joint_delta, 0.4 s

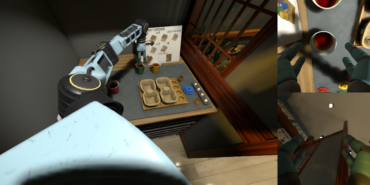R joints 7 -9 17 131 140 -52 -46, 370 -227 1410, 10 33 94, 4 -94 33, 85, tips 18 -50 131, 19 50 131, -19 50 131, -19 -50 131. L joints 58 56 -40 52 63 -97 47, 515 550 1008, 0 0 -100, -50 -87 1, 88, tips 19 52 131, 19 -52 131, -19 -52 131, -19 52 131. Torso joints 790. Base. Head 51 55. Camera 99 58 1479, 36 44 -82, 78 -63 0

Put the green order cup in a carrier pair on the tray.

R500500500500500500500501i500500500m500500500r500500500 L462476498457494564477501t500500500i500500500m500500500r500500500 B500500500
